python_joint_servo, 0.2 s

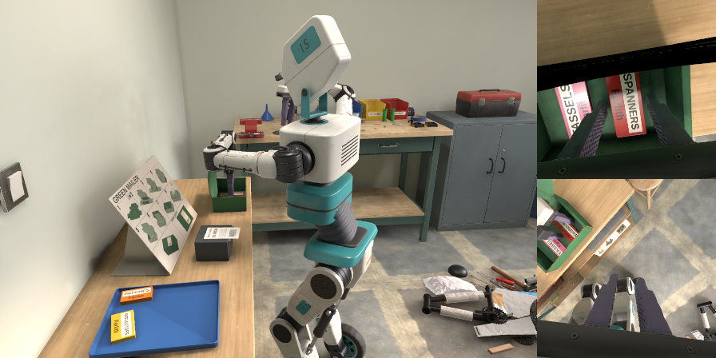R joints 135 67 -91 113 -57 111 -106, 337 -291 314, 10 11 -99, -34 -93 -14, 28. L joints 84 -2 -88 64 84 -90 98, 501 -55 26, 0 0 -100, 54 -84 0, 62. Torso joints 333. Base. Camera -471 1220 698, 48 -80 -36, -86 -51 -3
right.servo_j([2.349, 1.174, -1.580, 1.969, -0.988, 1.930, -1.842])
right.gripper.move(0.028)
left.servo_j([1.474, -0.035, -1.532, 1.110, 1.464, -1.564, 1.714])
left.gripper.move(0.062)
torso.move(0.333)
base.move(0.000, 0.000, 0.000)

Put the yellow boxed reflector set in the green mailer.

left.servo_j([1.547, -0.025, -1.469, 1.135, 1.505, -1.652, 1.719])
